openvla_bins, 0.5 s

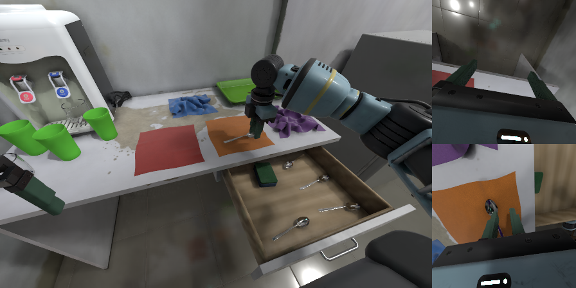R 140 -42 551, 1 73 68, 30 65 -70, 25. L -306 107 224, 0 73 68, -96 20 -22, 110. Base. Head -17 43. Camera 513, 0 -73 -68

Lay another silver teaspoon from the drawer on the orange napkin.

207 146 100 128 128 128 57 128 128 128 128 128 128 255 128 128 128 128 128
